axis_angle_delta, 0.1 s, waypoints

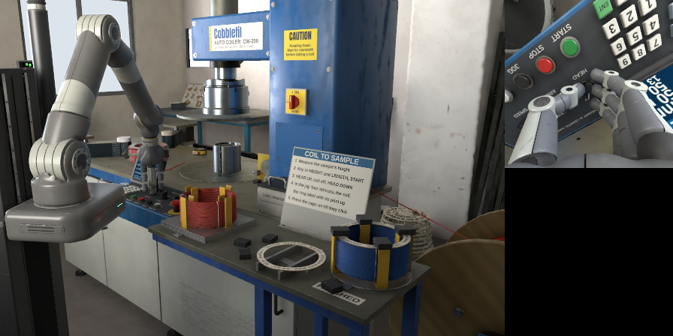R 98 533 30, -5 13 -99, -34 93 14, 10, tips 0 -19 176, 30 12 178, 0 14 179, -30 12 178. Base. Camera 712 -1057 496, -14 96 -23, 99 14 -1

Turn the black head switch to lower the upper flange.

position: 0.0 0.0 0.0; rotation: 0.07 -0.57 -0.82 0.6; gripper: 0.6; thumb: 0.0 0.5 0.0; index: 0.0 -0.5 0.0; middle: 0.0 0.0 -0.1; ring: 0.0 -0.5 0.0
base: 0.0 0.0 0.0
